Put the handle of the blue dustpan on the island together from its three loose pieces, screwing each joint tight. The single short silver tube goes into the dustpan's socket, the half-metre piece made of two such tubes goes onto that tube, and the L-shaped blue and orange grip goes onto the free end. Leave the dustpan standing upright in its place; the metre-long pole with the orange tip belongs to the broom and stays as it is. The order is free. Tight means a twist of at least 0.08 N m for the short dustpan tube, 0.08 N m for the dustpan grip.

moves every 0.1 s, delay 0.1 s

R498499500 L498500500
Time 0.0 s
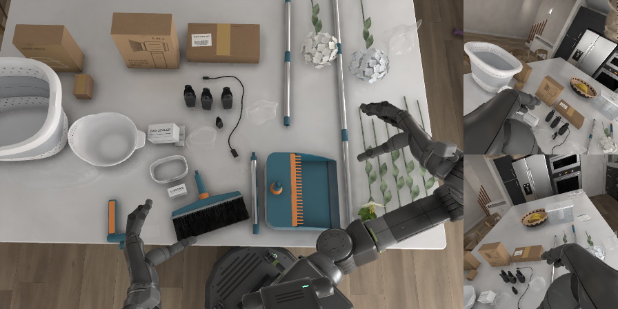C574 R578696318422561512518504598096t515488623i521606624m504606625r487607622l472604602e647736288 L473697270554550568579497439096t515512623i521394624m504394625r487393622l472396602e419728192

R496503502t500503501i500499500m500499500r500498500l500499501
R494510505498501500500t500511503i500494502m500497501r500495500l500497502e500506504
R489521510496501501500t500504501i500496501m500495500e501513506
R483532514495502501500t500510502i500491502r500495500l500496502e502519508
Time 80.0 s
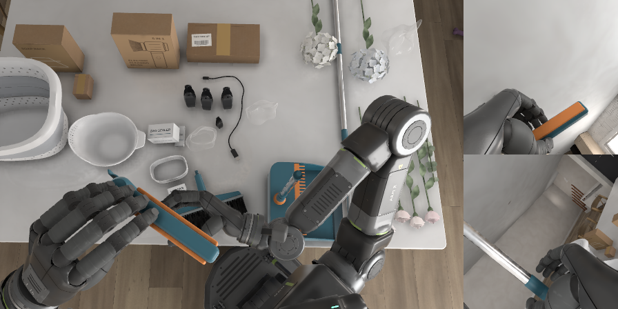C574 R476680266408494461462491592042t515518624i521575625m504575625r487576622l472578609e584672313 L482600261574507567488599502021t516473625i521437625m504438625r488436621l472440609e433695215

L510499504500469500500
L509499504501469501500
L507499505500470501500
L506499506500471500500
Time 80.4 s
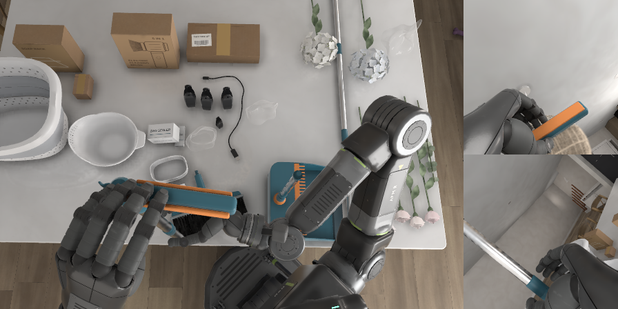C574 R476680266408494461462491592042t515518624i521575625m504575625r487576622l472578609e584672313 L484601265536507593488599497021t516473625i521437625m504438625r488436621l472440609e429686192

L505498508500471500500
L504498510500470500500
L502498511500469500500
L501498511500468500500e527473504
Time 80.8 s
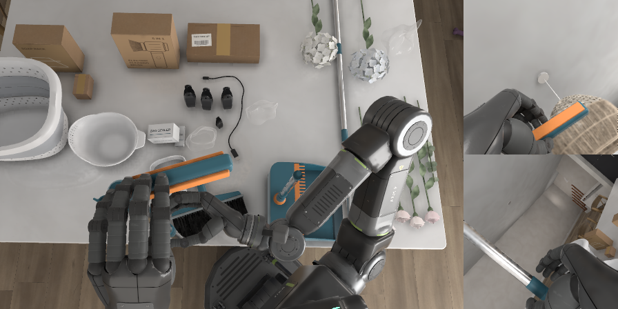C574 R476680266408494461462491592042t515518624i521575625m504575625r487576622l472578609e584672313 L484601268494507600490599492021t516473625i521437625m504438625r488436621l472440609e436676183

L501498510500468500500e532471506
L500498509500468500500e535472509
L499499509500469500500e537474512
L497499509500469500500e539476514
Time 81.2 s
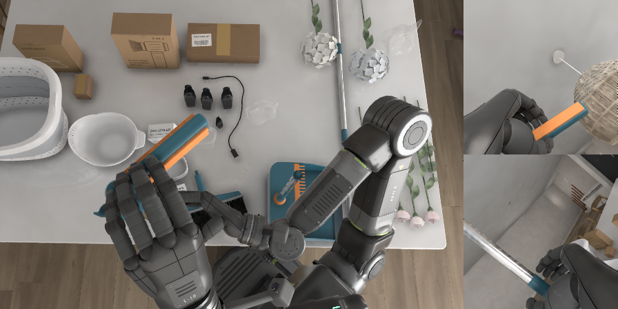C574 R476680266408494461462491592042t515518624i521575625m504575625r487576622l472578609e584672313 L482601272451507587494599489021t516473625i521437625m504438625r488436621l472440609e448664186

L495499509500468500500e541479517
L494500509500468500500e543482520
L494500509500468500500
L493500507500469500500t498479493l501501500
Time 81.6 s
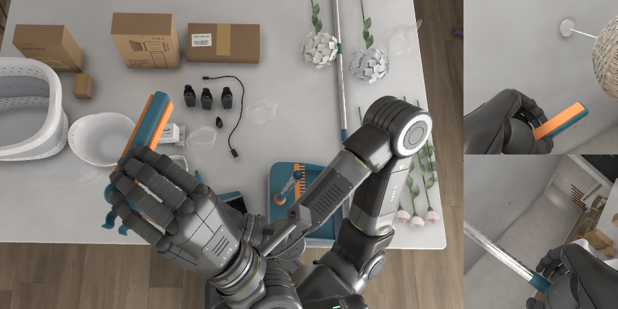C574 R477680266408494461462491592042t515518624i521575625m504575625r487576622l472578609e584672313 L479601275418506556499599488021t516473625i521437625m504438625r488436621l472440609e465656193

L492500506499468500500
Rt500501500m500499500r500499500 L491500505499468500500
Rt500503500i500499500r500498500l500498500 L490500504500469500500
Rt500510499i499496500m500497500 L489500502500470500500t499480494e529512540
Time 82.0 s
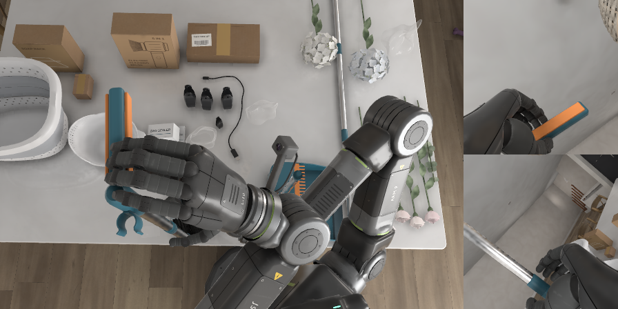C574 R477680266408494461462491592041t515519624i521575625m504575625r487575622l472578609e584672313 L475601276401507513505599488021t515473624i521437625m504438625r488436621l473439609e482653205

Rt500503500i499498500m500499500 L490500501500472500500e522517541
Rt500509498i500495499m500497499 L491501501500478500500e517517534
Rt500496501i500501500m499500500 L494500499500486500500
Rm500501500
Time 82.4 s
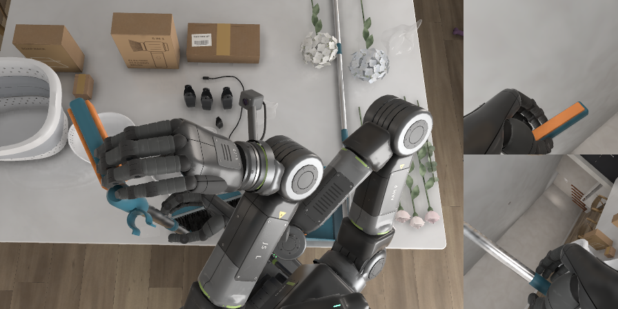C574 R477680267408494461462492592030t515527623i521571625m504572625r487574622l472576609e583672313 L472601276403507475509599491021t515473624i521437625m504438625r488436621l473439609e493660222

hold
Rt500497500
L499499498
hold
